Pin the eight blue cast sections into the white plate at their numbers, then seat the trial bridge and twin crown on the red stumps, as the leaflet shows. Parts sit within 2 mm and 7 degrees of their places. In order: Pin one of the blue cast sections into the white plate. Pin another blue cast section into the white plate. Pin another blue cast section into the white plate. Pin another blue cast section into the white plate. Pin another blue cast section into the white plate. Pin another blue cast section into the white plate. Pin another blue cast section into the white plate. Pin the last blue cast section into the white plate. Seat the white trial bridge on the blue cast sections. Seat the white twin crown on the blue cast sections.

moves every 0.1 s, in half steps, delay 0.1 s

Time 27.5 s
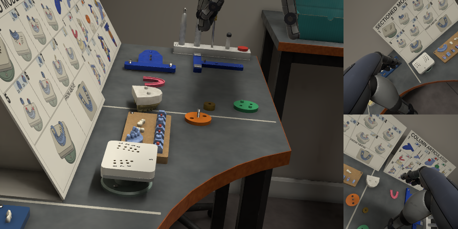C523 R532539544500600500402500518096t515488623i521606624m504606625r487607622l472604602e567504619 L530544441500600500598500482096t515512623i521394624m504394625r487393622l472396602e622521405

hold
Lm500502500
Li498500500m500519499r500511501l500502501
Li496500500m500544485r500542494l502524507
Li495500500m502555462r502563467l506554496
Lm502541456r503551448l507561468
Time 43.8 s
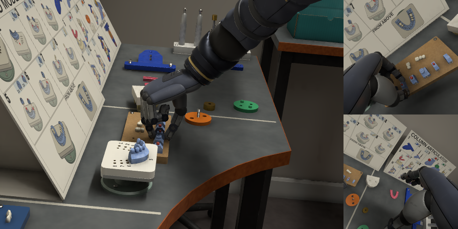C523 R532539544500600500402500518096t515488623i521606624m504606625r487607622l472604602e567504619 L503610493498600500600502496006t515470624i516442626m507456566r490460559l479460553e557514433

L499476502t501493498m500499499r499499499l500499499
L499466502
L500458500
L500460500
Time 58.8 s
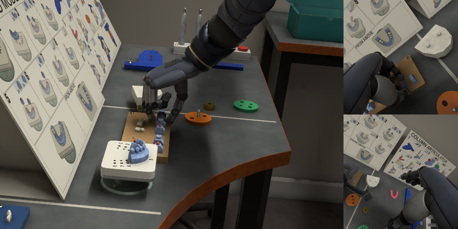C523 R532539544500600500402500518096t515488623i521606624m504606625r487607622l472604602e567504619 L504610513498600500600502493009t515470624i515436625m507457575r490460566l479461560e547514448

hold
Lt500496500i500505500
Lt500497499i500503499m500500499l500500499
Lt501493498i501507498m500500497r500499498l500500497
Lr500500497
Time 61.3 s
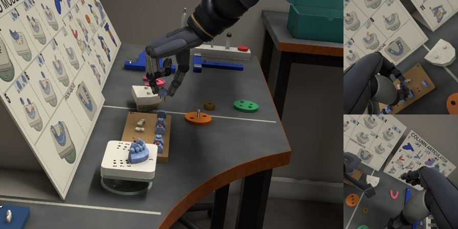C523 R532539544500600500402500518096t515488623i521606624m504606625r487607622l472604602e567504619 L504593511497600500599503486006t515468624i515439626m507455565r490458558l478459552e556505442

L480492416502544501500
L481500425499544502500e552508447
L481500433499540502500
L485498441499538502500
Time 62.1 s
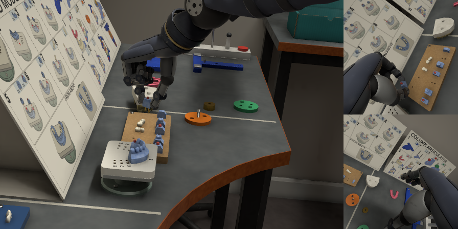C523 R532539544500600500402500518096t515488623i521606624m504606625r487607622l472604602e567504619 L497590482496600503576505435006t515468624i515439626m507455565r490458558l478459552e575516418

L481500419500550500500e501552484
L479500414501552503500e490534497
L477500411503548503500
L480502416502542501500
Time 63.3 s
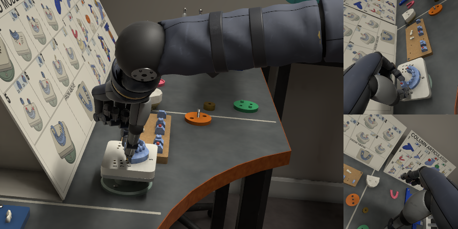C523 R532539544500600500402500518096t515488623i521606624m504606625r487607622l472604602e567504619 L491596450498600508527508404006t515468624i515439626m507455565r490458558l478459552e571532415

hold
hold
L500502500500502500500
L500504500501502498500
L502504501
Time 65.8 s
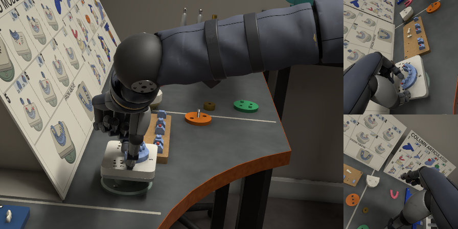C523 R532539544500600500402500518096t515488623i521606624m504606625r487607622l472604602e567504619 L491600451498600508526508404017t515476624i515432626m507456571r490459562l479461555e569532416

Lm500500502r500500502
Lt500502501m500500502r500500502
Lm500500502
Lt500501501
Ll501500501
hold
Lt500501500e504514495
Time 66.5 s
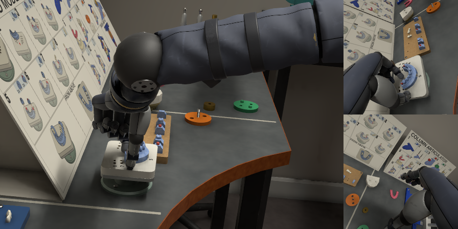C523 R532539544500600500402500518096t515488623i521606624m504606625r487607622l472604602e567504619 L491600451498600508526508404017t515476625i516432626m506456574r490460566l479461559e569532416

hold
L501494498t500499500
L500480500
L503462509500496500500t500498500
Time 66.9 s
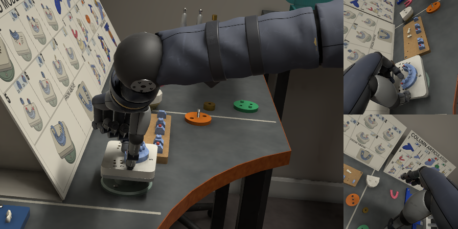C523 R532539544500600500402500518096t515488623i521606624m504606625r487607622l472604602e567504619 L491599450498600508526508404017t515476624i516432626m506456574r490460566l479461560e570534415

L507452525500492500500t500498500e520492489
L511458552500480500500e530494484
L517480581498466499500
L520496598498454499500
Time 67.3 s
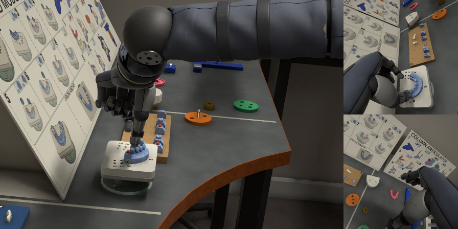C523 R532539544500600500402500518096t515488623i521606624m504606625r487607622l472604602e567504619 L492591456498600507533508406015t515474625i516432626m506456574r490460566l479461560e574532413

L521500601498450499500
L521498594498450499500
L518498583500454500500
L515500572500458500500
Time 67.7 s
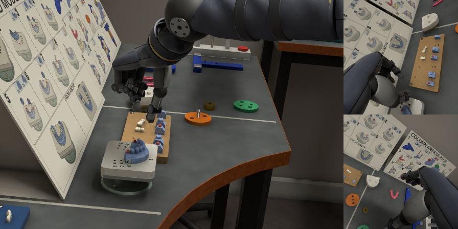C523 R532539544500600500402500518096t515488623i521606624m504606625r487607622l472604602e567504619 L496591476497600504563505422015t515474625i516432626m506456574r490460566l479461560e576526413

L513500565501460498500e474432542
L514500563501460498500e470448543
L514502561501462498500e465476537
L513502571499458497500e451492541
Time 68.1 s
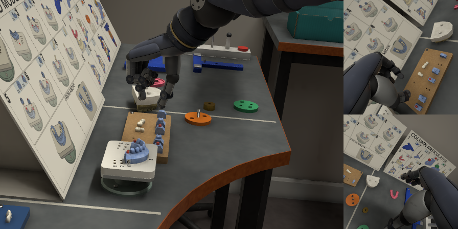C523 R532539544500600500402500518096t515488623i521606624m504606625r487607622l472604602e567504619 L499591490496600503583504444015t515474625i516432626m506456574r490460566l479461560e571513421

L515500586498450499500e434486565
L518508598500446500500e423478591
L519522600502450501500
L515538578501462498500
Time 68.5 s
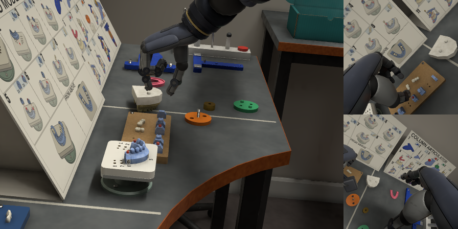C523 R532539544500600500402500518096t515488623i521606624m504606625r487607622l472604602e567504619 L503592508497600500597503475015t515474625i516432626m506456574r490460566l479461560e558510434

L507546544501474498500
L503542516502486501500
L501532503502494501500
L501520498
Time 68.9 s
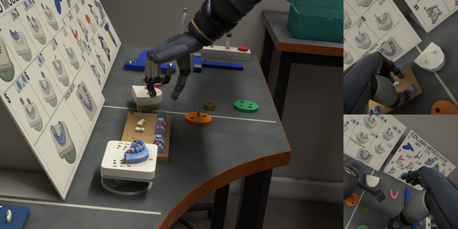C523 R532539544500600500402500518096t515488623i521606624m504606625r487607622l472604602e567504619 L505600519497600500600503495015t515474625i516432626m506456574r490460566l479461560e547511450

L500508500
hold
hold
L501502498
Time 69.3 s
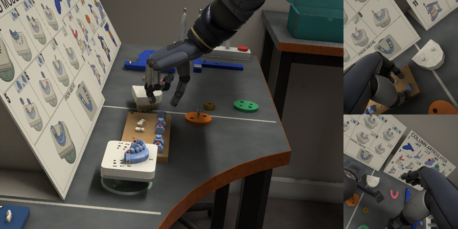C523 R532539544500600500402500518096t515488623i521606624m504606625r487607622l472604602e567504619 L505603519497600500600503496015t515474625i516432626m506456574r490460566l479461560e546513451

L501514498
L500528500
L497530501
L500524500
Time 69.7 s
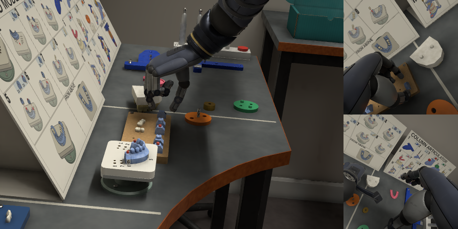C523 R532539544500600500402500518096t515488623i521606624m504606625r487607622l472604602e567504619 L505607519497600500600503496015t515474625i516432626m506456574r490460566l479461560e545514451

L500514500
L502510501
hold
L500502500498500499500
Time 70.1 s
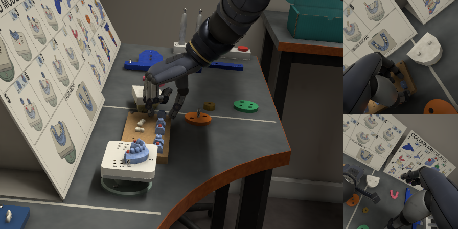C523 R532539544500600500402500518096t515488623i521606624m504606625r487607622l472604602e567504619 L504610519497600500600503496015t515474625i516432626m506456574r490460566l479461560e544517452

hold
Li499501499
Lt500496500i500506500
L500500500t500495500i500506500
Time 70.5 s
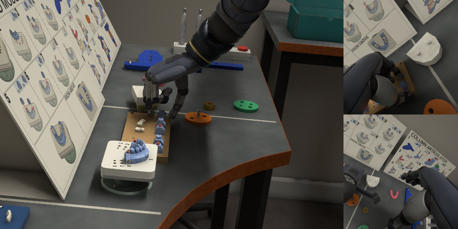C523 R532539544500600500402500518096t515488623i521606624m504606625r487607622l472604602e567504619 L504610519498600500600502496015t515474625i515433625m506456574r490460566l479461560e544516452

Lt500495500
Lt500495500i501508500
Lt500495500
L500500500t500499499i500503499
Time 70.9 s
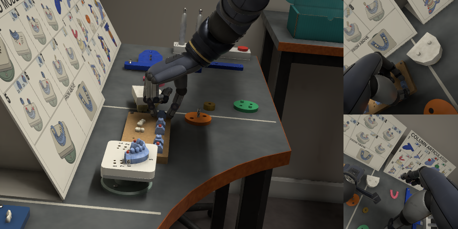C523 R532539544500600500402500518096t515488623i521606624m504606625r487607622l472604602e567504619 L504610519498600500600502496007t515469625i516438627m506456574r490460566l479461560e544516452

Lt500495498i501507497m500500499r500500499l500500499
Lt500492497i501509496m500500497r500500497l500500497
Li501508498
Li501507498m500500497r500500497l501500497
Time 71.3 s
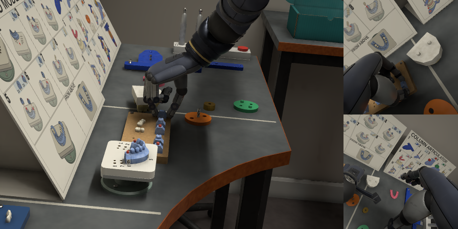C523 R532539544500600500402500518096t515488623i521606624m504606625r487607622l472604602e567504619 L504610519498600500600502496006t515469624i516440625m506456572r490460565l479461558e544516452

Lm500500497r500500497l501499497
Lm500500497
Lm500500497r500500497l500500498
Lm500500497r500500497l500499498
L500498500
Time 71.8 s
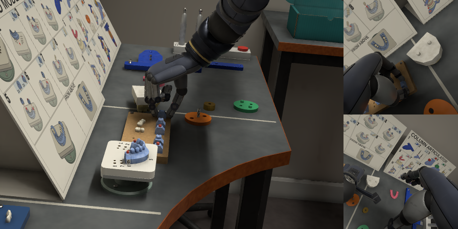C523 R532539544500600500402500518096t515488623i521606624m504606625r487607622l472604602e567504619 L504610519498600500600502496006t515469624i516440626m506456568r490460561l479460554e544516452

L500494500t501493499m500500497r500499498
L500486500
L500476500
L500466500
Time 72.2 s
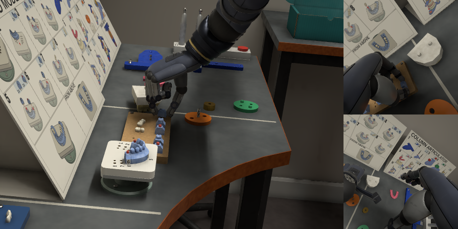C523 R532539544500600500402500518096t515488623i521606624m504606625r487607622l472604602e567504619 L504608519498600500600502496006t515469625i516440626m506455565r490459558l479459553e544516452

L502460501t501492498r500499499l500500499
L502460501
L500466500
L500480500
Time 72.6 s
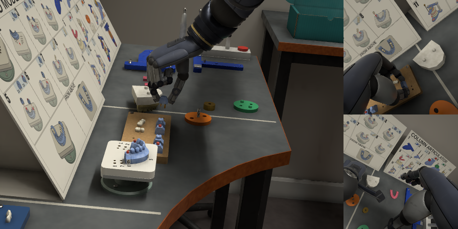C523 R532539544500600500402500518096t515488623i521606624m504606625r487607622l472604602e567504619 L505601519498600500600502496006t515469625i516440626m506456565r490458558l478459552e547511451

L500494500
hold
hold
L497474491500490500500
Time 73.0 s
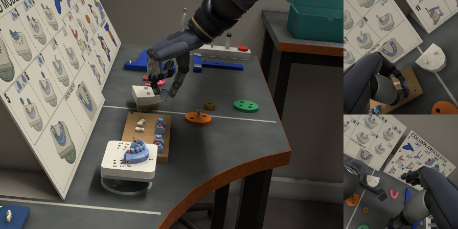C523 R532539544500600500402500518096t515488623i521606624m504606625r487607622l472604602e567504619 L504598519498600500600502496006t515469625i516440626m506456565r490458557l478459552e548509450

L494452479500478500500
L488456452501464498500
L480478429501456498500e517498472
L477492419501450498500e513506473
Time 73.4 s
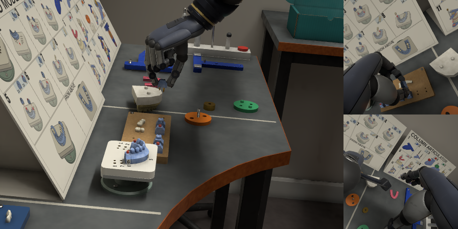C523 R532539544500600500402500518096t515488623i521606624m504606625r487607622l472604602e567504619 L503591512498600500599502515006t515469625i516440626m506456565r490458557l478459552e551506448

L479500420499448497500
L480500424499448497500
L480498429500448500500
L480498431500448500500
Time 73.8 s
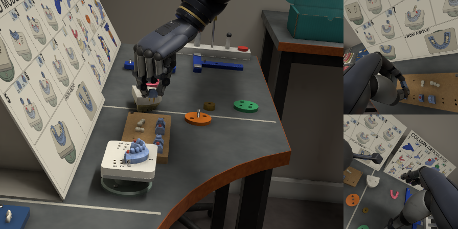C523 R532539544500600500402500518096t515488623i521606624m504606625r487607622l472604602e567504619 L498590495500600500586500551006t515469625i516440626m506456565r490458557l478459552e553507443

L480500429501448498500
L480502424499448497500
L478500422499448497500
L477498419501450498500
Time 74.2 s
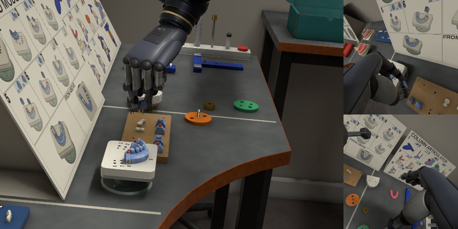C523 R532539544500600500402500518096t515488623i521606624m504606625r487607622l472604602e567504619 L494590479501600501561499579006t515469625i516440626m506456565r490458557l478459552e554508442

L479502418500454500500e502518482
L486510431500466500500
L493520450500476500500
L500524473500488500500
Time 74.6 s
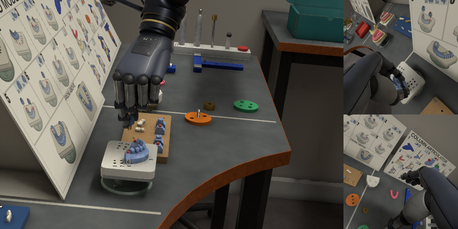C523 R532539544500600500402500518096t515488623i521606624m504606625r487607622l472604602e567504619 L490592464501600502535498594006t515469625i516440626m506456565r490458557l478459552e554511438

L507524492
L506518500
L504512501
L502506501
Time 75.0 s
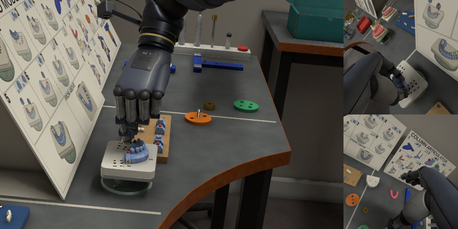C523 R532539544500600500402500518096t515488623i521606624m504606625r487607622l472604602e567504619 L491596461501600502531498595006t515469625i516440626m506456565r490458557l478459552e554513437

hold
hold
L500502500
hold
L500504500
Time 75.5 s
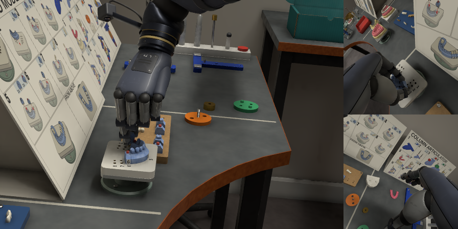C523 R532539544500600500402500518096t515488623i521606624m504606625r487607622l472604602e567504619 L491597461501600502532498595006t515469625i516440626m506456565r490458557l478459552e554514437

L500506500
L500508500
L500508500
L500508500
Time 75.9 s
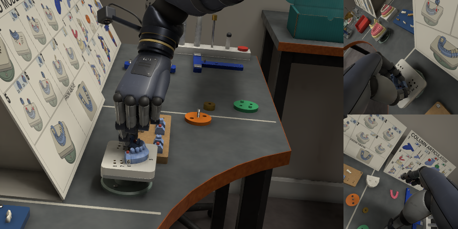C523 R532539544500600500402500518096t515488623i521606624m504606625r487607622l472604602e567504619 L491598461501600502532498595006t515469625i516440626m506456565r490458557l478459552e554514437

L500508500
L500506500
L500504500
hold
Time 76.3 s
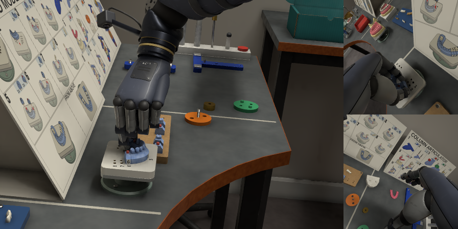C523 R532539544500600500402500518096t515488623i521606624m504606625r487607622l472604602e567504619 L491600461501600502532498595006t515469625i516440626m506456565r490458557l478459552e553515438

hold
Lt502494498i501505499
Lt500498500i500502500
Lt500501500i500499500
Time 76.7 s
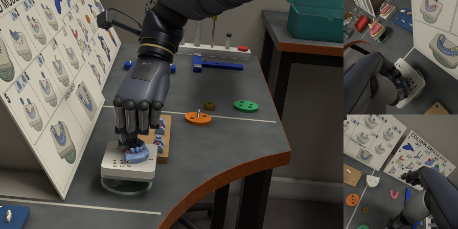C523 R532539544500600500402500518096t515488623i521606624m504606625r487607622l472604602e567504619 L491600461501600502532498595006t515469625i516440626m506456565r490458557l478459552e553515438

Lt500502500i500498500
Lt500503500i500496500
Lt500504500i499495500
Lt500504500i499493500m500501503r500500503l501502502
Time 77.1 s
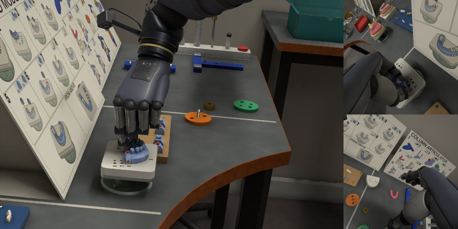C523 R532539544500600500402500518096t515488623i521606624m504606625r487607622l472604602e567504619 L491600461501600502532498595010t515472625i516438626m506456565r490458557l478459552e553515438

Lt500502500i499493500m500502504r500501504l500501505
Li500494499m500502505l500501505
Lm500500506
Li500499500r500500502l501501502
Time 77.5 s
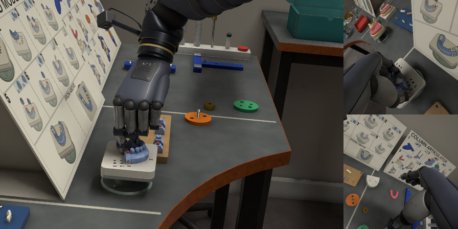C523 R532539544500600500402500518096t515488623i521606624m504606625r487607622l472604602e567504619 L491600461501600502532498595016t515475625i515430625m507458569r490459561l478461557e553515438

L502500501i500502501m500499504l500500502
Lr500500502l500500502
Li500503500r500500502
Li500503500
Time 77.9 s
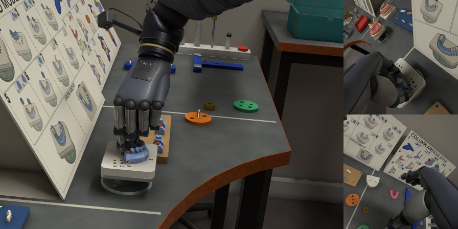C523 R532539544500600500402500518096t515488623i521606624m504606625r487607622l472604602e567504619 L491600461501600502532498595016t515475625i515431626m507457574r490459564l478461559e553515438

L500500500i500503499r500500502
L500488500
L499472502r500501501
L502456507500504500500i500499500
L506452514500512500500
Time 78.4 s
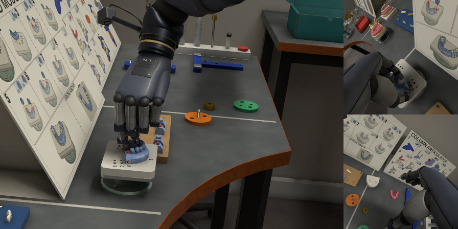C523 R532539544500600500402500518096t515488623i521606624m504606625r487607622l472604602e567504619 L491597461501600502532498595015t515475625i515434625m507457574r490459566l478461559e554514437

L510466535500526500500
L517486552498538499500
L521498559497548501500
L519500558499552502500
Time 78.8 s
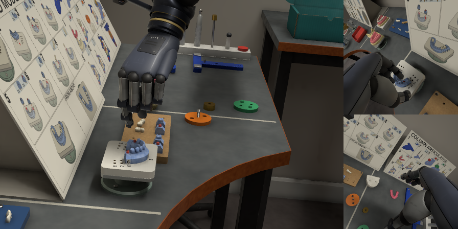C523 R532539544500600500402500518096t515488623i521606624m504606625r487607622l472604602e567504619 L493591468502600501548498588015t515475625i515433625m507457574r490460566l478461559e556510437

L518502556499554502500
L519502554499554502500e509504486
L519500552499554502500
L517502552500554500500
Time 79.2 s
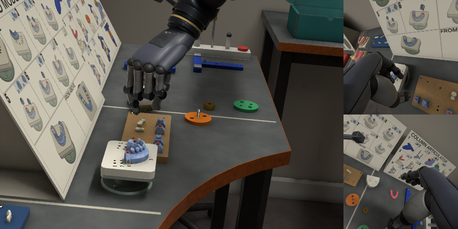C523 R532539544500600500402500518096t515488623i521606624m504606625r487607622l472604602e567504619 L497591480500600499578500563015t515475625i515433625m507457574r490460566l478461559e558509435

L517502553500554500500
L519506554501554503500
L519518552501554503500
L517532547502550501500
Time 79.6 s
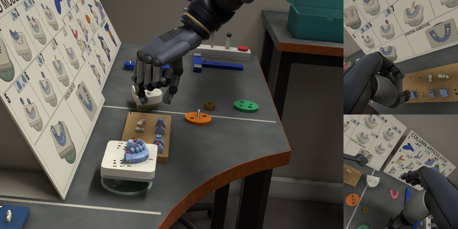C523 R532539544500600500402500518096t515488623i521606624m504606625r487607622l472604602e567504619 L501591492499600499596501527015t515475625i515433625m507457574r490460566l478461559e559509433

L513542533502538501500
L507542519502526501500
L504536508
L501526503500504500500
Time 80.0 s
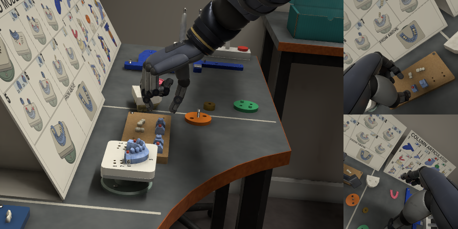C523 R532539544500600500402500518096t515488623i521606624m504606625r487607622l472604602e567504619 L503599499498600500600502498015t515475625i515433625m507457574r490460566l478461559e558513433

L501514503
hold
hold
hold
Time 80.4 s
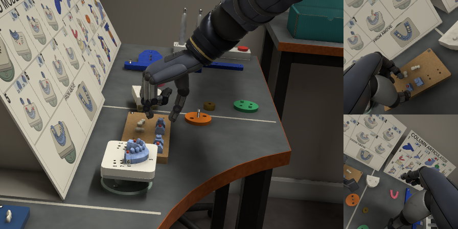C523 R532539544500600500402500518096t515488623i521606624m504606625r487607622l472604602e567504619 L504603500498600500600502496015t515475625i515433625m507457574r490460566l478461559e556515434

L501514498
L499530497
L499532497
L500524500501500503500
